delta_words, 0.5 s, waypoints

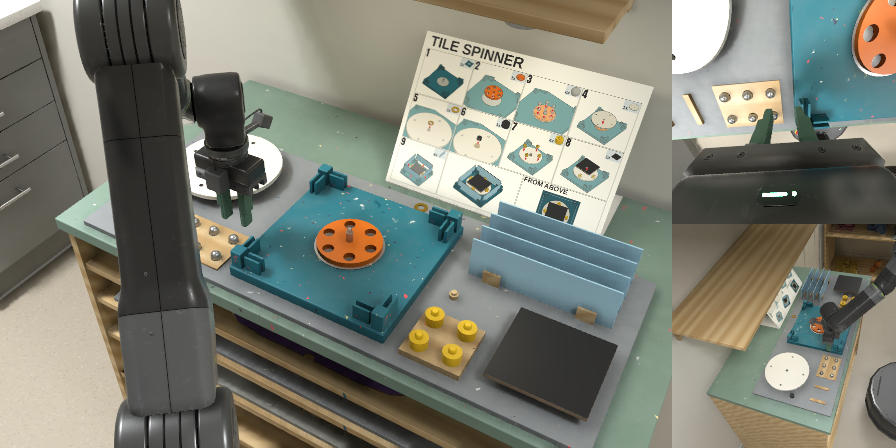R -180 791 957, 1 100 -1, 85 -1 -52, 31. Base. Camera 888, -1 65 76, 100 1 0

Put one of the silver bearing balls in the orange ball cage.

R left 109 down 20 away 25 tipleft 1 B500500500
